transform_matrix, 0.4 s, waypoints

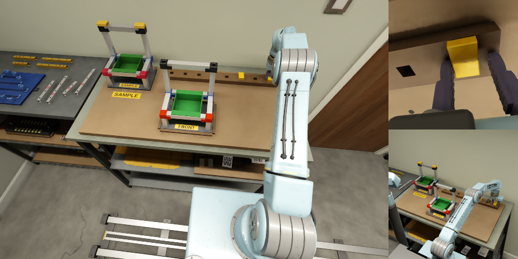R 745 -101 60, 0 0 -100, 0 -100 0, 36. Base. Camera 10 192 658, 54 6 -84, 10 -99 0
matrix: 1.000 0.005 -0.002 0.745 0.005 -1.000 0.000 -0.101 -0.002 0.000 -1.000 0.060; gripper: 0.036
base: 0.000 0.000 0.000

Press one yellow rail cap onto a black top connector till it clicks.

matrix: 1.000 0.005 -0.002 0.745 0.005 -1.000 0.000 -0.101 -0.002 0.000 -1.000 0.061; gripper: 0.017
